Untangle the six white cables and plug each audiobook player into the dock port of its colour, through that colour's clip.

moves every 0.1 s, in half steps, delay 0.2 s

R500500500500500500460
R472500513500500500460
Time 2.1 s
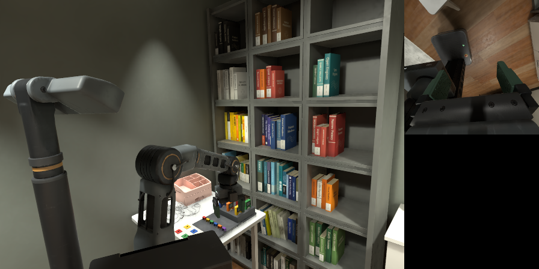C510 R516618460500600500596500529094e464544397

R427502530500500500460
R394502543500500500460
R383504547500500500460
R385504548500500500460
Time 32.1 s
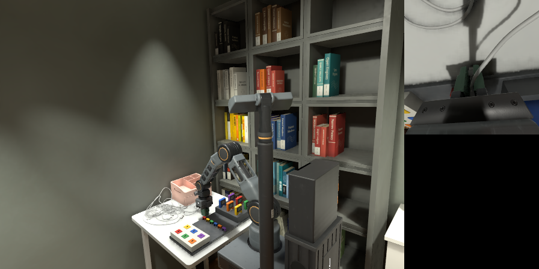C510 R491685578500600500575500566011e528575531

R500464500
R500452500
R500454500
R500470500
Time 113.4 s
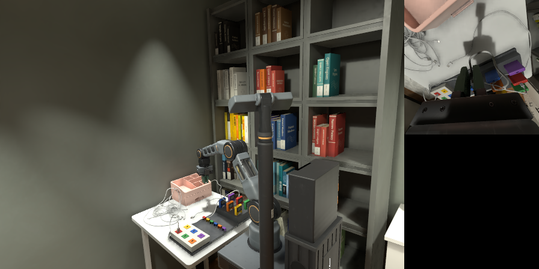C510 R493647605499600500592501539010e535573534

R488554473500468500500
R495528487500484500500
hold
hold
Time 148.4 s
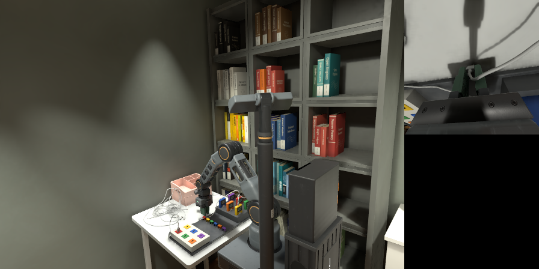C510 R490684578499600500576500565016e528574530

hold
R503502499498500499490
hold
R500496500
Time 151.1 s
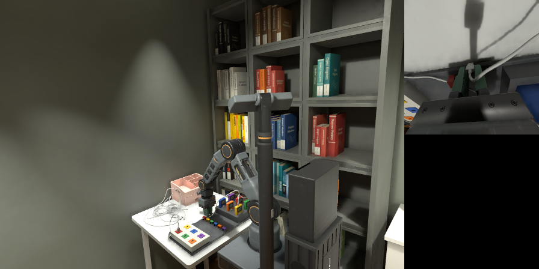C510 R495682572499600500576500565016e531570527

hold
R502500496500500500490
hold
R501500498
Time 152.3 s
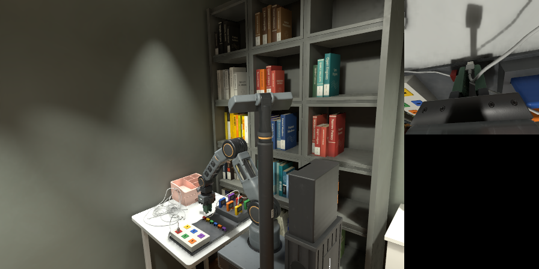C510 R495676573499600500576501565015e533568524

hold
hold
hold
R500454524500488500500
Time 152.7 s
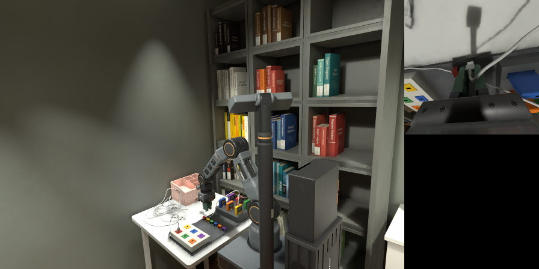C510 R494673573499600500576501565015e534567523

R500408547500476500500
R503380556500472500500
R505384555501472498500
R508380554504470500500
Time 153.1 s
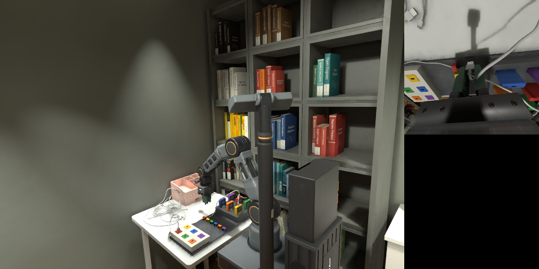C510 R495661579499600500569501573015e537566522

R512382554507470503500
R515382553515470507500
R518384552521472507500
R522382552525472507500
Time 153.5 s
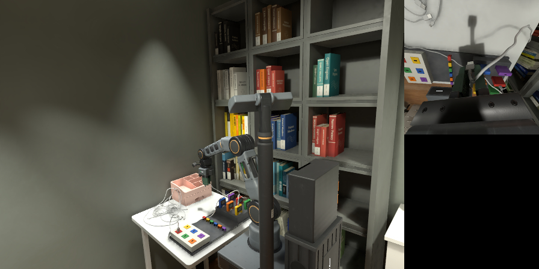C510 R496637590497600503552499585015e541564520

R528382555525474507500
R530384554528476506500
R533384553530476503500
R536384550532476502500
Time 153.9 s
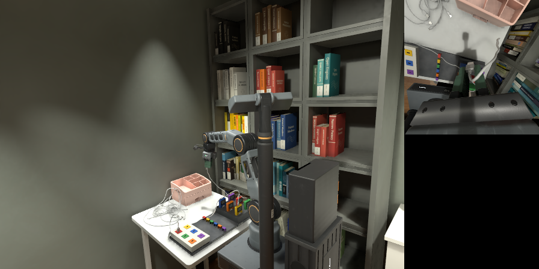C510 R501612601489598519535485593015e545562517

R539386549537478502500
R542384544544480500500
R544380538550480497500
R547378533554482494500
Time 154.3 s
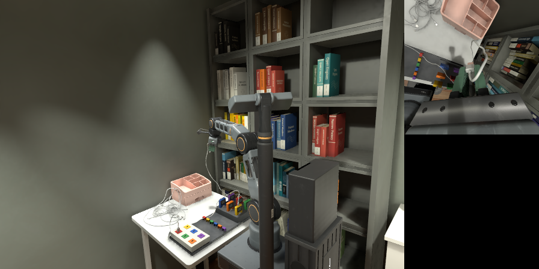C510 R509588612483590540520463591015e549561515

R548378529556484493500
R553378523557486491500
R556378517559488488500
R558378514560492484500
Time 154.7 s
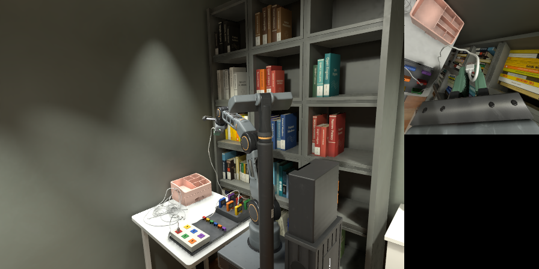C510 R519562618479569569507431572015e553559509

R559376510560496484500
R563374507561504491500
R565374502562510500500
R564378495557514506500
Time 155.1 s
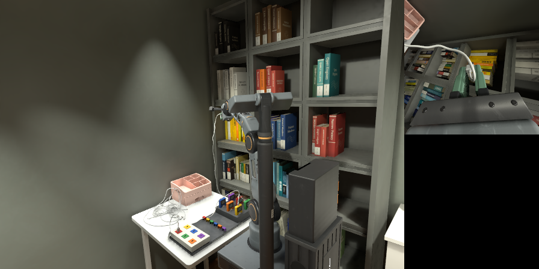C510 R531537621480537591495407536015e556557503

R565378488552514507500
R563386474544514505500
R563394454538514504500
R561406431531514504500
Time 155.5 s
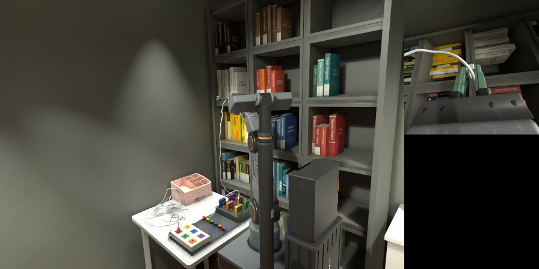C510 R545511620488498599500400498015e558557498

R557422416523514502500
R550436411519514502500
R543450416515512500500
R528470445509508500500
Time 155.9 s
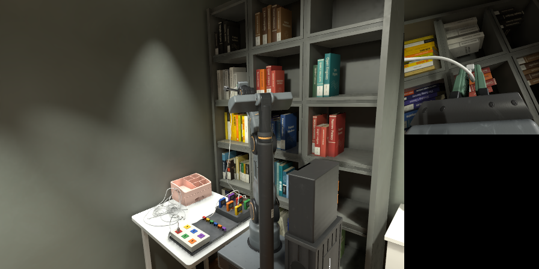C510 R558491602500476597500403476015e559556488

R514488475
R504498495
hold
hold
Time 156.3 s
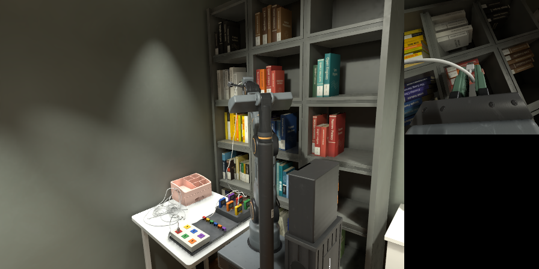C510 R562487595503472596499404472015e559557483

hold
hold
hold
hold
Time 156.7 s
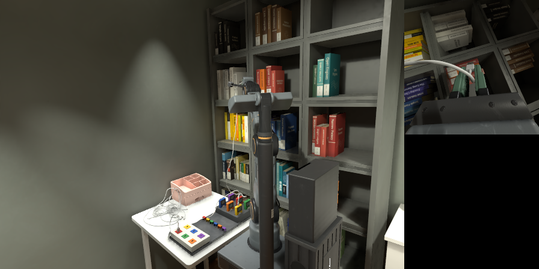C510 R562487595503472596499404472015e559557483

hold
hold
hold
hold
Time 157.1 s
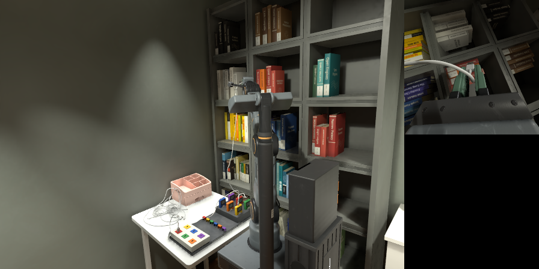C510 R562487595503472596499404472015e559557483

hold
hold
hold
hold
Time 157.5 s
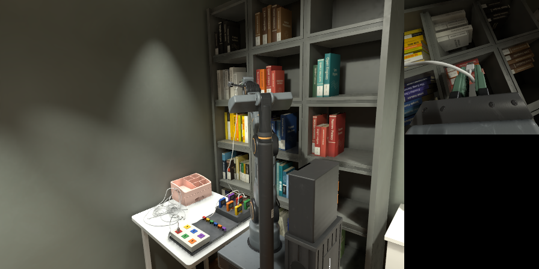C510 R562487595503472596499404472015e559557483

R483454475511494501500
R463412447522488499500
R447394429529484500500
R439406428528480502500
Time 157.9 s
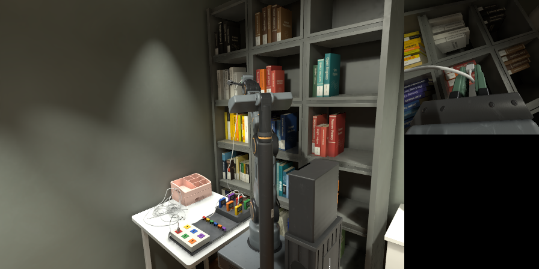C510 R560481592500468595500405468015e559557483

R429422425525474503500
R419440418521470503500
R409460411514464502500
R401478410508456502500
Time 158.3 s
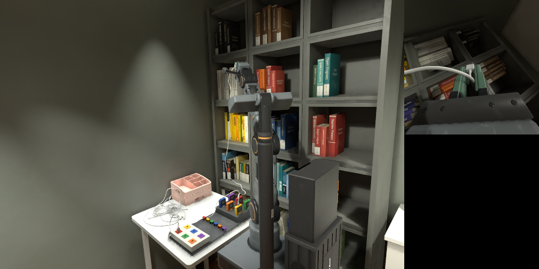C510 R547463576487451586508413452015e560557484

R394490409504450500500
R389494411503448499500
R385496416502446501500
R383496419502444501500
